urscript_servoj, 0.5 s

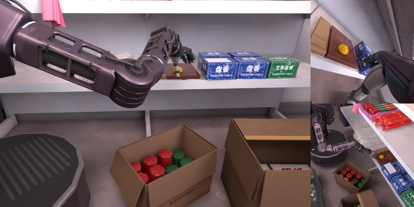R joints 48 50 -41 94 38 -53 19, 629 -264 521, 36 -9 -93, 91 23 33, 81, tips 13 -11 103, 18 89 104, 3 90 105, -10 90 102, -23 85 87. Torso joints 218. Camera -45 -713 765, 67 59 -45, 66 -75 0
servoj([0.8400, 0.8656, -0.7147, 1.6402, 0.6648, -0.9308, 0.3339])
rq_move(0)
set_thumb([0.013, -0.011, 0.103])
set_index([0.018, 0.089, 0.104])
set_middle([0.003, 0.090, 0.105])
set_ring([-0.010, 0.090, 0.102])
set_little([-0.023, 0.085, 0.087])
set_torso([0.218])

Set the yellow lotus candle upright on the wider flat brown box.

halt
